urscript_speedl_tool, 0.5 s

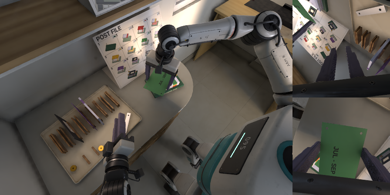R 83 554 368, -1 100 0, -89 -1 45, 103. L -84 525 167, -10 41 91, -52 76 -40, 24. Camera 1507, 4 89 45, 100 -5 0

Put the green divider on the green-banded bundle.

speedl(in_tool([-0.159, -0.020, 0.059, 0.01, 0.00, 1.04]), a=5) # right
rq_move(62) # right
speedl(in_tool([-0.081, 0.081, 0.033, -0.79, -0.27, 0.81]), a=5) # left
rq_move(207) # left
